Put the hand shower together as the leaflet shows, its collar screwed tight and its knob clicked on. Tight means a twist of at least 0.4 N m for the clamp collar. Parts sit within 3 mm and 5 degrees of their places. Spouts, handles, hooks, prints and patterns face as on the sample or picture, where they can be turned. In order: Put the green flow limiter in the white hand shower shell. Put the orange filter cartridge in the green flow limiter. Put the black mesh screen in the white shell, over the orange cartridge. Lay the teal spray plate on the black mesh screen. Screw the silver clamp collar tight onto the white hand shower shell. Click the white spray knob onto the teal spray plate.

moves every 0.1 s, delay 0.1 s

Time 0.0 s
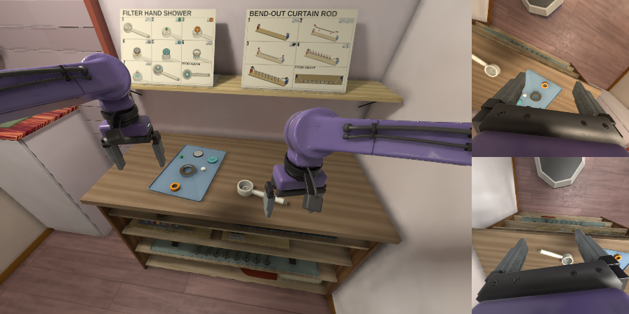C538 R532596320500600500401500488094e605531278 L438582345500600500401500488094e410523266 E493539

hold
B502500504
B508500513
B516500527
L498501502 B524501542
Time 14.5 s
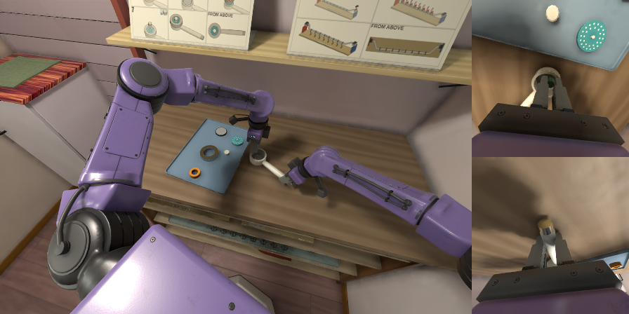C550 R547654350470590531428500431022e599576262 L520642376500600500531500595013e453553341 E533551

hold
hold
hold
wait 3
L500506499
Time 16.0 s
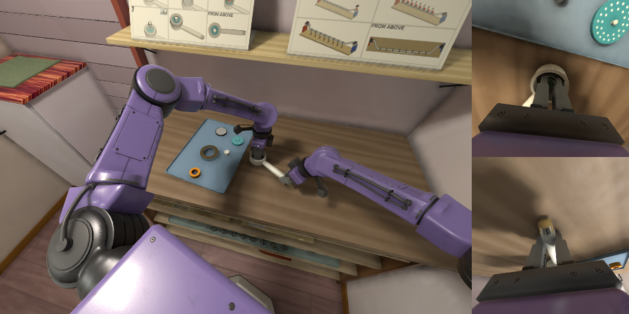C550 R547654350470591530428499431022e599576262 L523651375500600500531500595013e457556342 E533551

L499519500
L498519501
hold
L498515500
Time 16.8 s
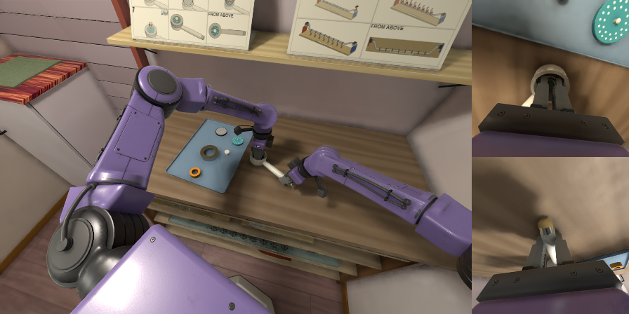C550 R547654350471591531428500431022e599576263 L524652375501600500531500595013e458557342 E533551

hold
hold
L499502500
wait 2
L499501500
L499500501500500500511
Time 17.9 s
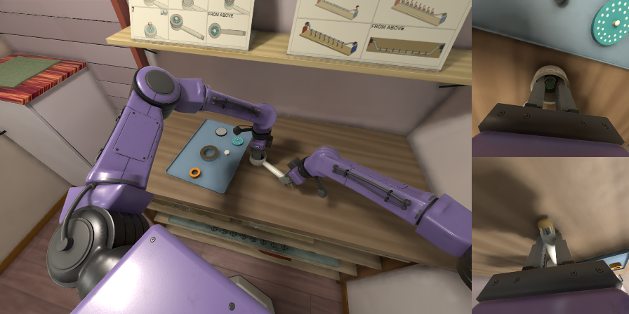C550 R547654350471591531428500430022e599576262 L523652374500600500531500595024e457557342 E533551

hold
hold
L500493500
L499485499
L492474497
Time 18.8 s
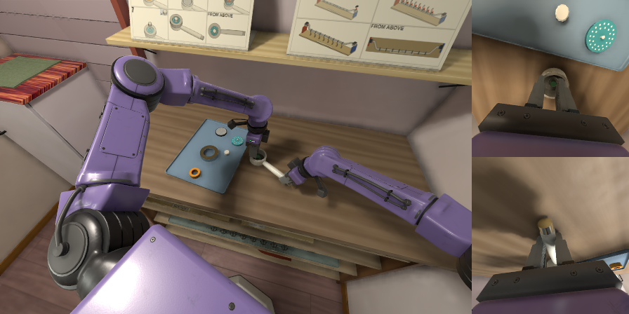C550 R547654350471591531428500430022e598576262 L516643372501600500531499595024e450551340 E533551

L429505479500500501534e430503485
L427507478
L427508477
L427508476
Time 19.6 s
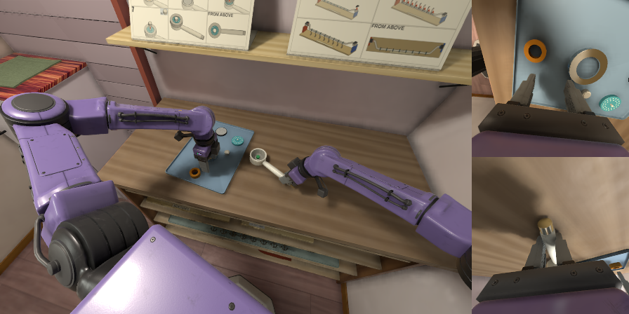C550 R547654350470590531428500430022e599576262 L472645359501600501531499595058e404561324 E533551

L461506487
L473504492
L484502496500499502500
hold
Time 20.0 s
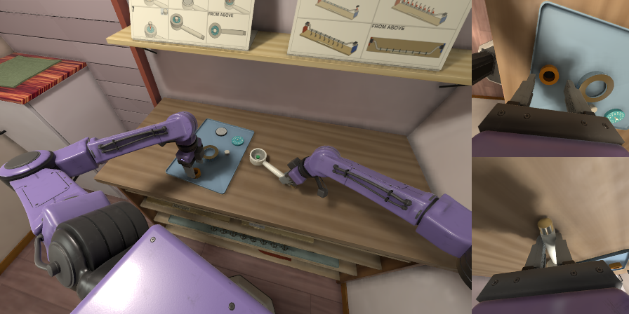C550 R547654350471591531428500430022e599576262 L461647355501600500531499595058e391586309 E533551

hold
hold
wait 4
L501505500
L501510500
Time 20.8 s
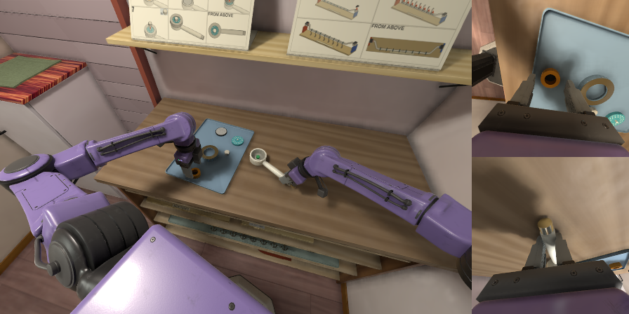C550 R547654350470590531428500430022e599576262 L460647355500600500530500595058e391588308 E533551

L501514500
L500515500
L500511500
hold
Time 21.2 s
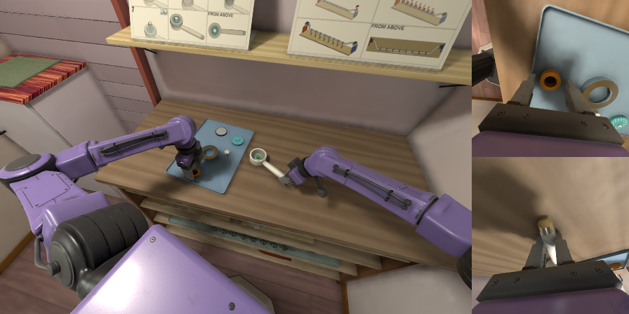C550 R547654350471591531428500430022e599576262 L460650355500600500530500595058e391587308 E533551

hold
L500501500500500500480
hold
hold
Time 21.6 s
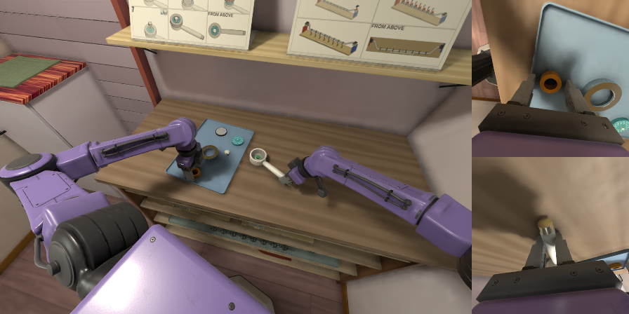C550 R547654350471591531428500430022e599576262 L460652355500600500530500595052e391587308 E533551

hold
hold
L500500501500500500496
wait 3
L501493500
L502485500
L511475503
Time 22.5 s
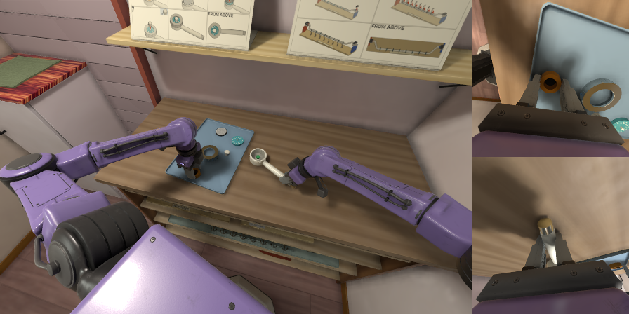C550 R547654350471591531428500430022e599576262 L460651355500600500530500595041e391587308 E533551

L522470507
L538475512
L551484517
L561493520e563414554
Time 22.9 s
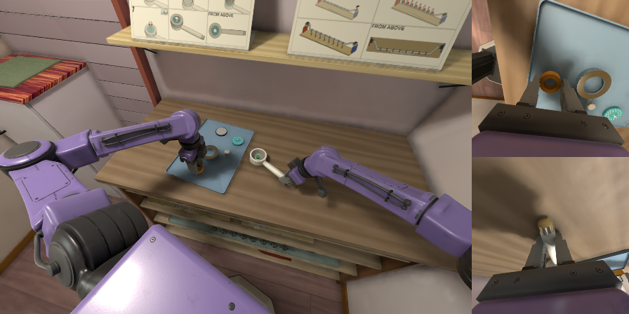C550 R547654350471591531428500430022e599576262 L466643356500600500531500595041e394579314 E533551

L568498522e574432549
L573500522
L575501521
L575501521500501498500
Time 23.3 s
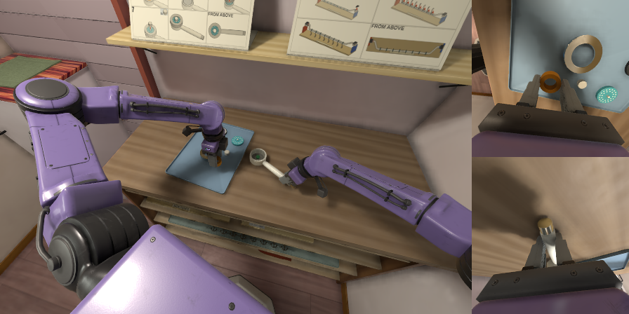C550 R547654350471591531428500430022e599576262 L487642364498600500530500595041e421552333 E533551

L575501521
L573501520
L569500519e566507513
L557500516
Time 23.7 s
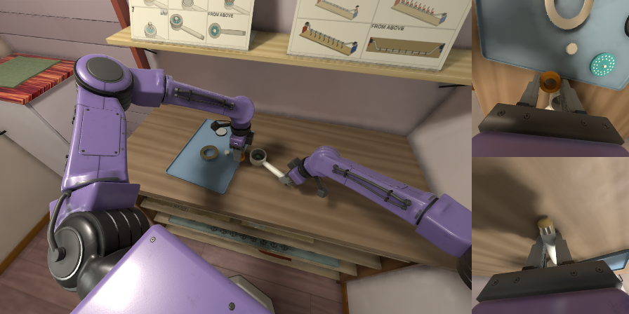C550 R547654350471591531428500430022e599576262 L506642369499600500531500595041e439550338 E533551

L543500512
L526501508
hold
hold
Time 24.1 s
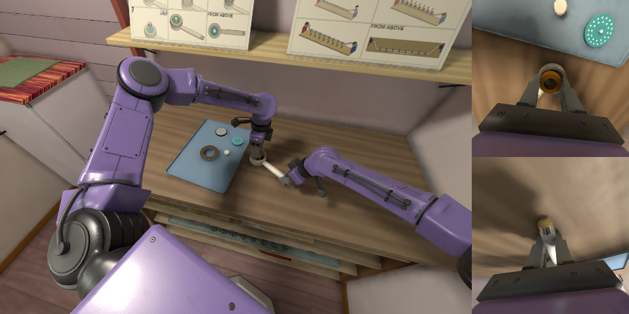C550 R547654350471591531428500430022e599576262 L522642374500600500531500595041e453552340 E533551

hold
hold
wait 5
L500506500
L500511500
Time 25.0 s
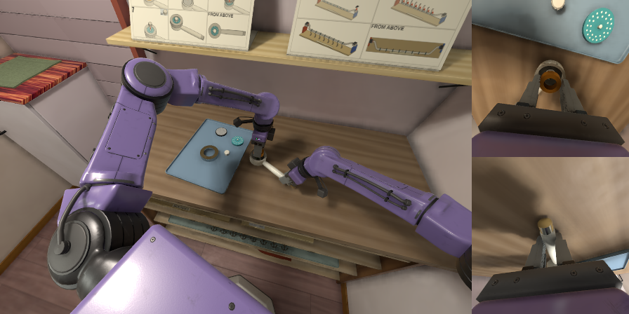C550 R547654350471591531428500430022e599576262 L523642374500600500531500595041e454553341 E533551

L500515500
L500514500
hold
L500505500
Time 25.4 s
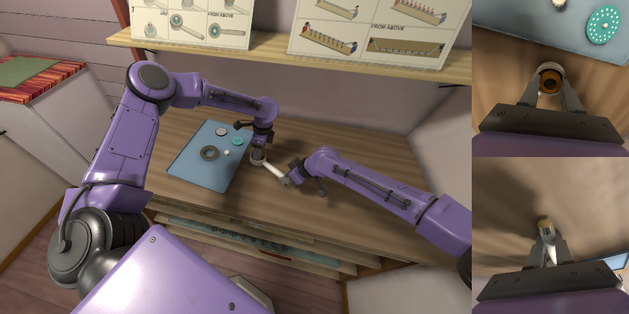C550 R547654350471591531428500430022e599576262 L523647374500600500531500595041e455554341 E533551

hold
hold
hold
hold
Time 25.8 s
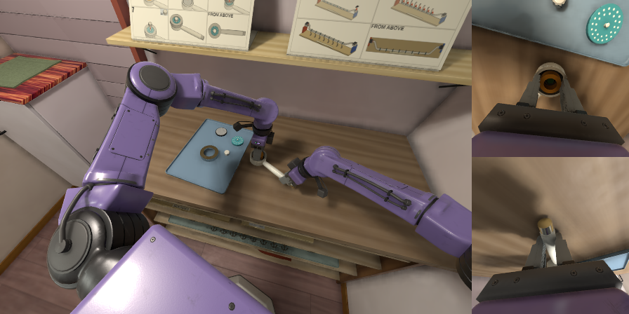C550 R547654350471591530428500431022e599576262 L523647374500600500531500595041e455555341 E533551

hold
L500500500500500500514
hold
hold
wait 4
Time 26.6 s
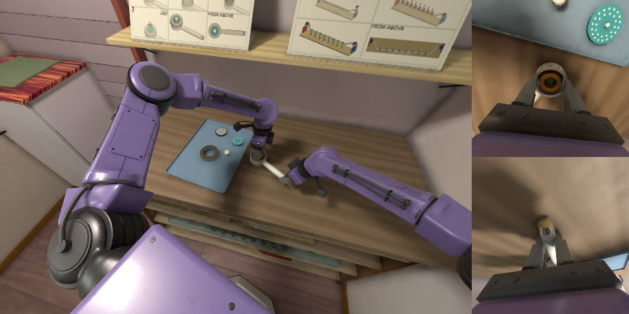C550 R547654350471591530428500430022e599576262 L523647374500600500531500595055e455555341 E533551

hold
hold
hold
hold
L499494501
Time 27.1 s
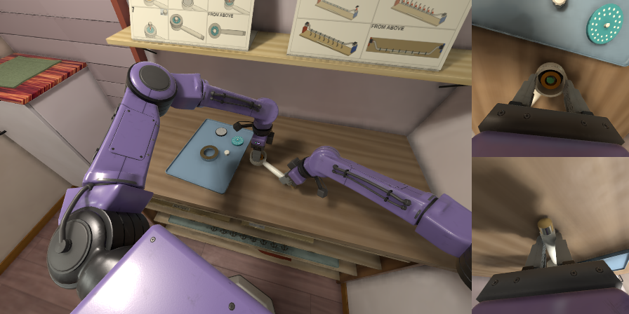C550 R547654350471591530428500430022e599576262 L523647374500600500531500595055e455555341 E533551

L496489504
L485488515500501500500
L472493528500502500500
L460499540e477511503
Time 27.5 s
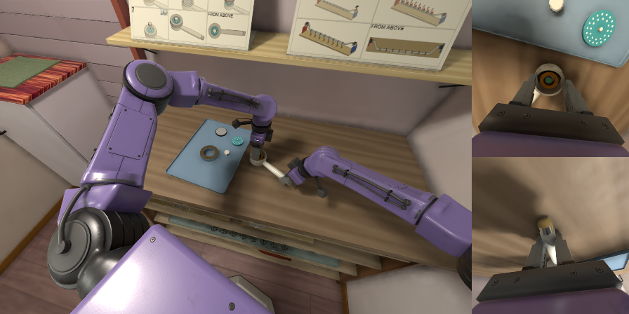C550 R547654350471591531428500430022e598576262 L521644376500600500531500595055e454554341 E533551

L453503547500503500517e475515503
L450504551500503500500e478517503
L449504552500503500500e482516502
L449505551500503501500e487518502
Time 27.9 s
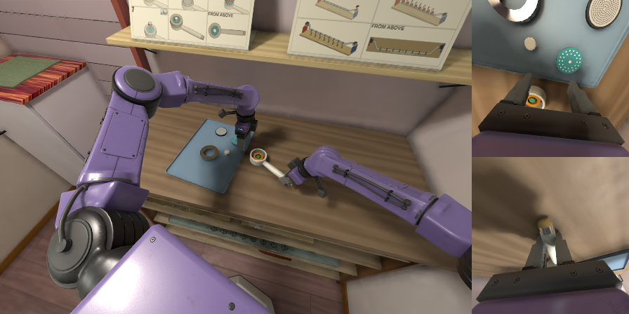C550 R547654350471591531428500430022e599576262 L507645390501600500534500594072e447557342 E533551

L449505551500503501500
L451504549500503501500
L454504546500503500500
L463503536
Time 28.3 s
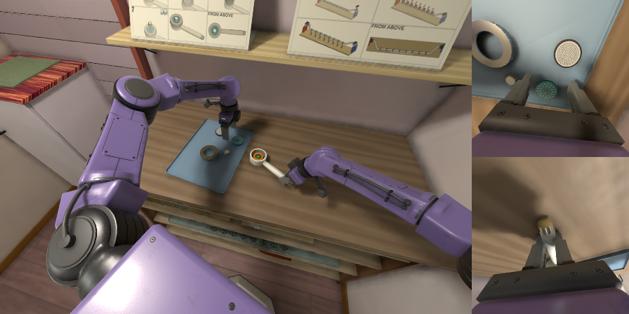C550 R547654350471591531428500430022e599576262 L489646408500600499537501593072e444564343 E533551

L474502526501502500500
L485501515
hold
hold
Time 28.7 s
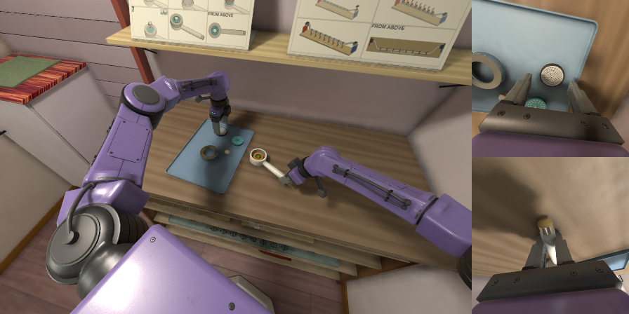C550 R547654350471591530428500430022e599576262 L483646414500600500539500592072e445567343 E533551

hold
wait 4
L501504501
L501508502
L501514502
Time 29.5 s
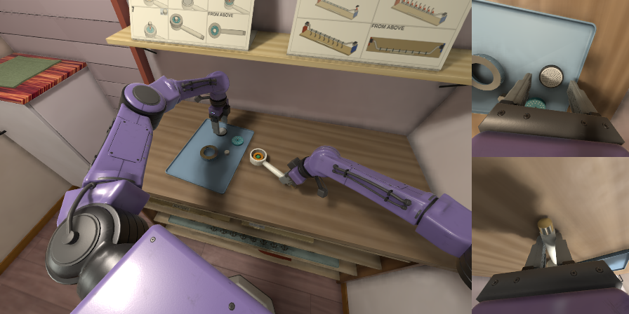C550 R547654350471591530428500430022e599576262 L482647414500600500539500592072e445567343 E533551

L501517502
L501517501
L501515501
L500510500
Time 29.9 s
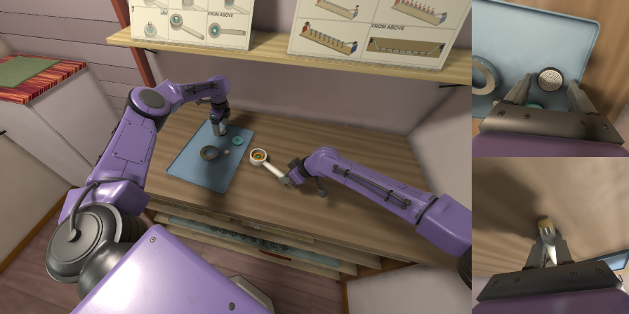C550 R547654350471591530428500430022e599576262 L482651415500600500539500592072e447570343 E533551

hold
L500502500
L500500500500500500480
hold
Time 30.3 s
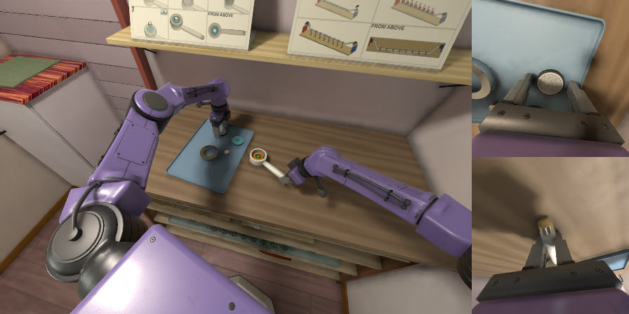C550 R547654350471591531428500430022e599576262 L483654415500600500539500592072e448571344 E533551

hold
hold
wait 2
L500493500
L502485499
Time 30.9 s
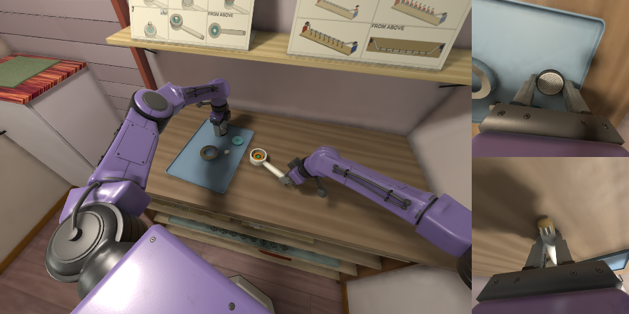C550 R547654350471591531428500430022e599576262 L483654415500600500539500592054e448571344 E533551

L510477490
L521474479e487478497
L535477465e488476497
L545483455e492477496
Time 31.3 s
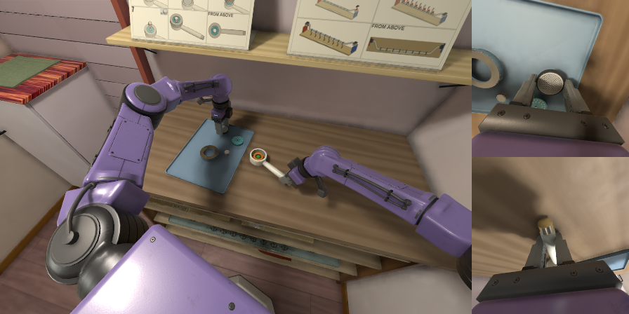C550 R547654350471591530428500430022e599576262 L486647412500600500539500592054e446567343 E533551

L551489449e499478496
L553493446e506480497
L554495445e513482498
L554497445e517484498
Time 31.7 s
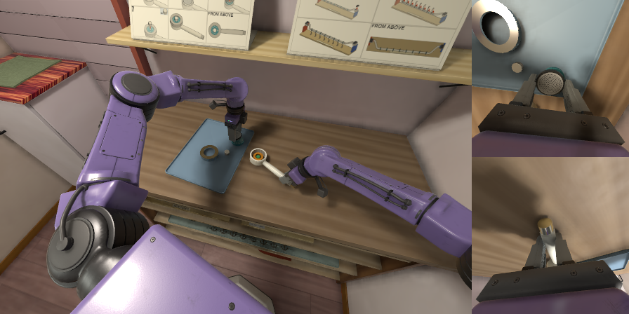C550 R547654350471591531428500430022e599576262 L501643396500600501539499592054e444560342 E533551

L553498447e521486498
L549499450e524488498
L540500460e521492498
L529500470
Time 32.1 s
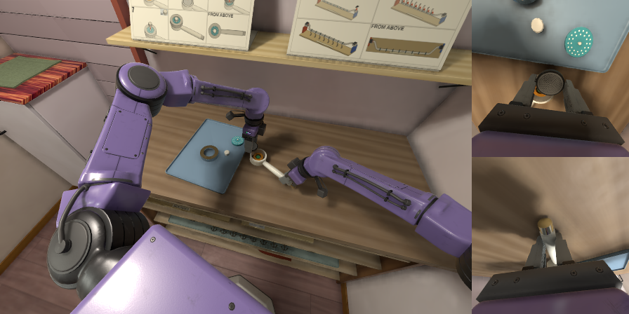C550 R547654350471591530428500430022e599576262 L519643379500600501539500592054e452554341 E533551

L517500483
hold
hold
hold
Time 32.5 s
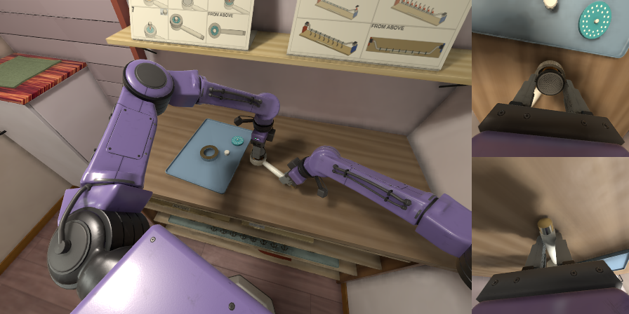C550 R547654350471591531428500430022e599576262 L523643374500600500539500592054e454554341 E533551

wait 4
L500505500
L500510500
L499513500
L500512500
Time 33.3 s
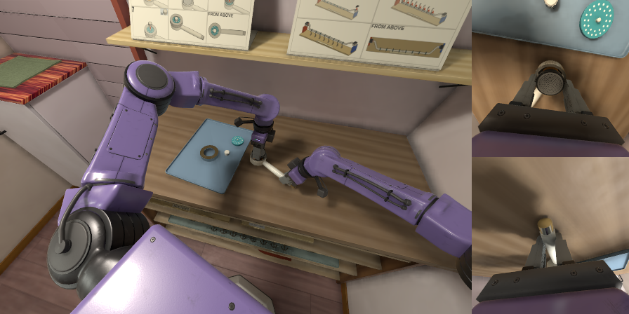C550 R547654350471591531428500430022e599576262 L523645374500600500539500592054e455554341 E533551

L500509500
hold
hold
hold
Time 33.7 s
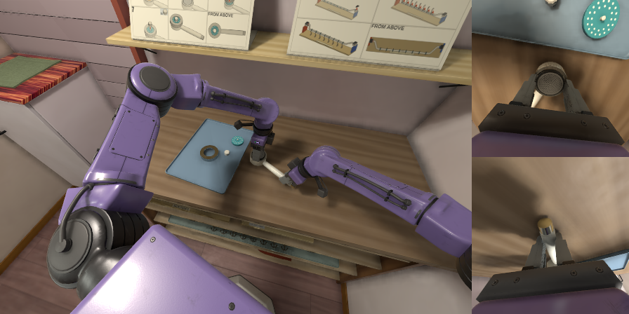C550 R547654350471591530428500430022e599576262 L523647374500600500539500592054e455555341 E533551

hold
L500500500500500500515
hold
hold
hold
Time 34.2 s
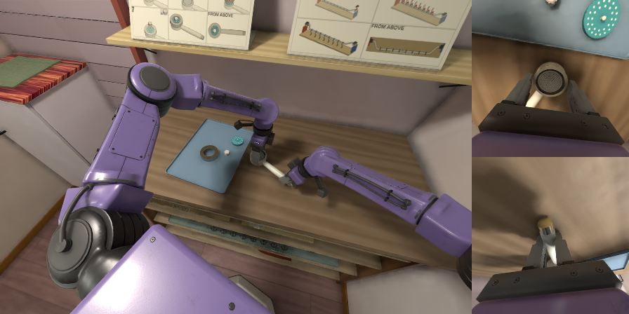C550 R547654350471591530428500430022e599576262 L523647374500600500539500592069e455555341 E533551

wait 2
L499494501
L497489504
L487490515
L475495529
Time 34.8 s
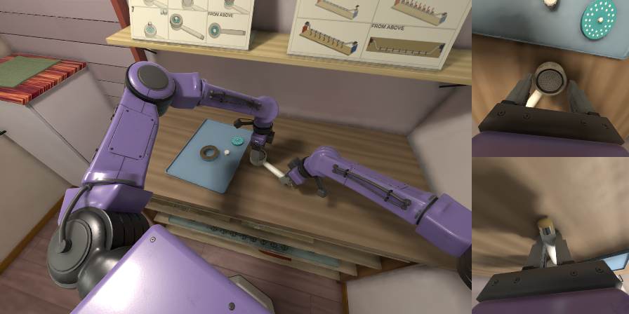C550 R547654350471591530428500430022e599576262 L523645375500600500539500592069e455555341 E533551

L464502542e482512503
L458505549500500500503e482516504
L457507550e485518504
L459507547e488516503
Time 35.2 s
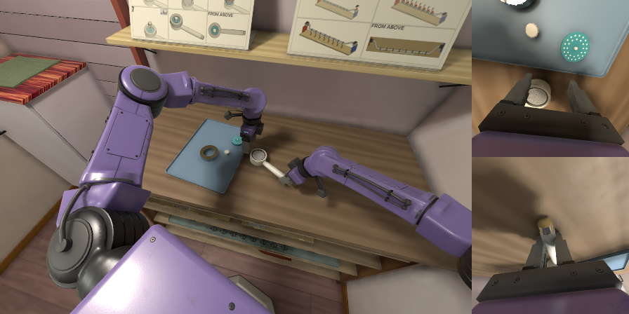C550 R547654350471591531428500430022e599576262 L511645389500600500539500592072e449558342 E533551

L467506537
L476504527
L486502516
hold
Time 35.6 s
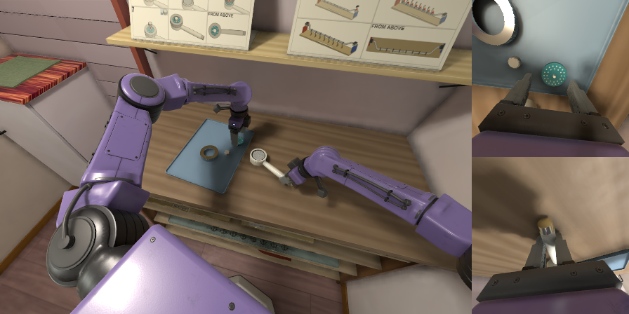C550 R547654350471591530428500430022e599576262 L502647399500600500539500592072e447562342 E533551

hold
hold
hold
hold
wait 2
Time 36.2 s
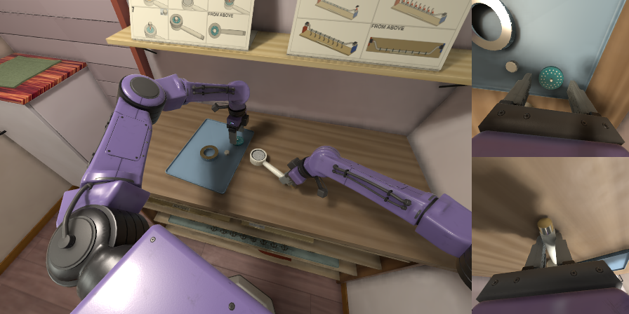C550 R547654350471591530428500430022e599576262 L501647399500600500539500592072e447562343 E533551

L502507501
L503513501
L503519501
L502520501
L501515501
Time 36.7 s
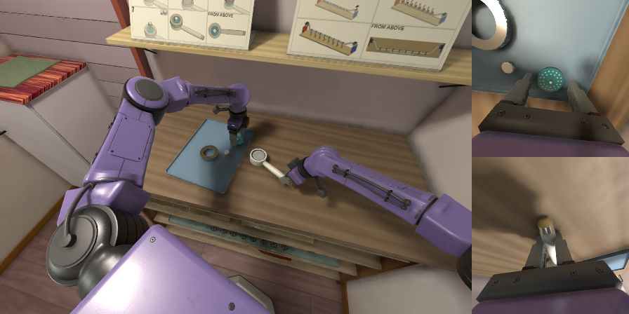C550 R547654350471591530428500430022e599576262 L502651400500600500539500592072e449564343 E533551

hold
hold
L500501500500500500480
hold
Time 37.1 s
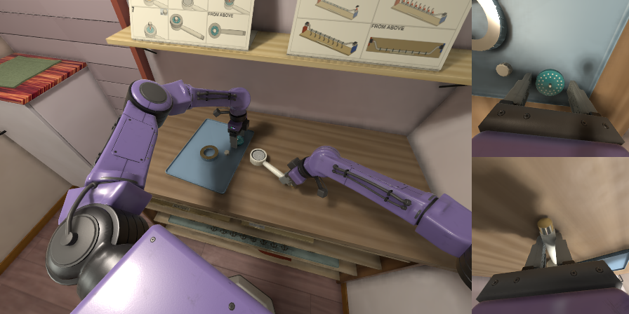C550 R547654350471591531428500430022e599576262 L502653400500600500539500592054e450565343 E533551

hold
hold
L500500500500500500497
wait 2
L500493500
L502485498
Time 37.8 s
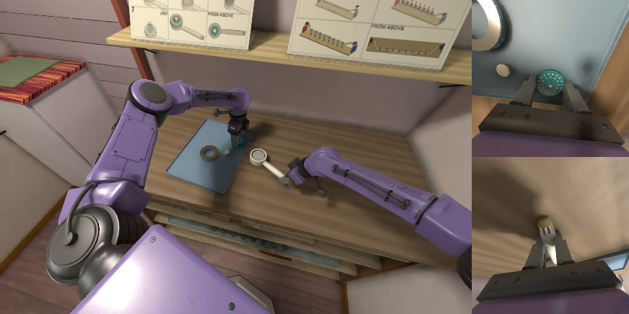C550 R547654350471591530428500430022e599576262 L502653400500600500539500592053e449565343 E533551

L509475490
L518469478
L531473463500501500500e499479496
L540480452500502500500e506481497
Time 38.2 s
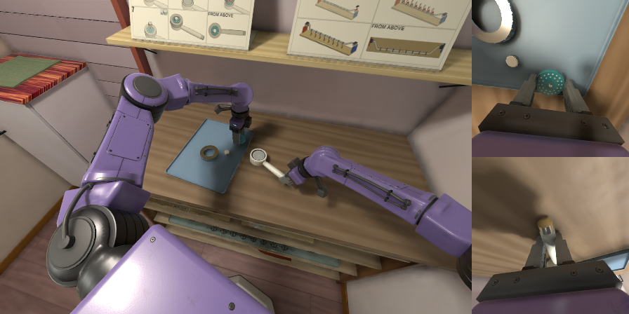C550 R547654350471591530428500430022e599576262 L505646396500600501539499592053e449561342 E533551

L545490447499503500500e511486497
L544495448499503500500
L536498457
L526500468
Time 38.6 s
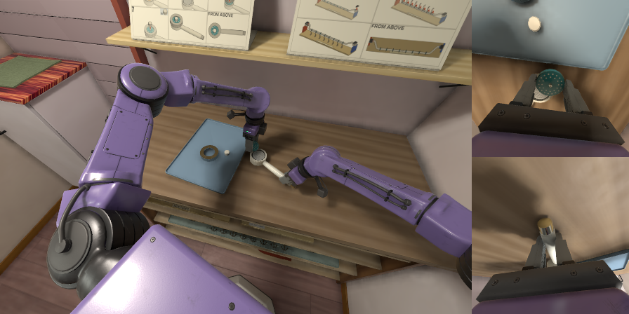C550 R547654350471591530428500430022e599576262 L518642381500600500542500591053e451555341 E533551

L515500481
hold
hold
hold
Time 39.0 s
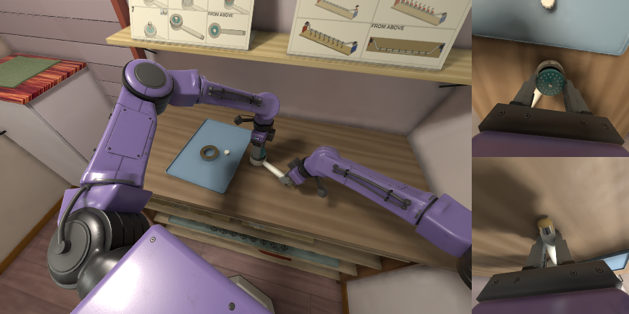C550 R547654350471591530428500430022e599576262 L523642374500600500542500591053e454553341 E533551

hold
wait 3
L500505500
L500510500
L500514500
